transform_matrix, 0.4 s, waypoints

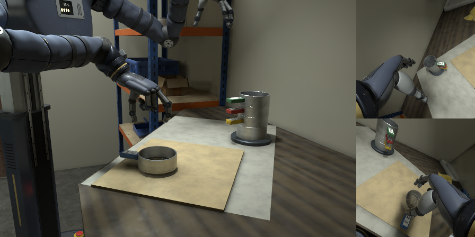R 415 -73 135, 11 8 -99, 98 13 12, 76, tips 15 1 124, 24 92 125, 7 93 125, -10 40 66, -21 39 59. L 504 262 397, 0 0 -100, -100 0 0, 96, tips 15 12 123, 21 -106 124, 4 -106 125, -13 -107 122, -28 -104 102. Camera 741 -796 348, -31 91 -26, 95 32 1
right matrix: -0.135 0.985 0.111 0.415 0.989 0.127 0.077 -0.073 0.062 0.120 -0.991 0.135; gripper: 0.076; thumb: 0.015 0.001 0.124; index: 0.024 0.092 0.125; middle: 0.007 0.093 0.125; ring: -0.010 0.040 0.066; little: -0.021 0.039 0.059
left matrix: 0.000 -1.000 -0.001 0.504 -1.000 0.000 -0.001 0.262 0.001 0.001 -1.000 0.397; gripper: 0.096; thumb: 0.015 0.012 0.123; index: 0.021 -0.106 0.124; middle: 0.004 -0.106 0.125; ring: -0.013 -0.107 0.122; little: -0.028 -0.104 0.102

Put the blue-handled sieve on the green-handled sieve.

right matrix: -0.014 0.993 0.116 0.379 0.999 0.008 0.054 -0.118 0.053 0.117 -0.992 0.106; gripper: 0.077; little: -0.022 0.039 0.059
left matrix: 0.000 -1.000 0.000 0.504 -1.000 0.000 0.000 0.262 0.000 0.000 -1.000 0.397
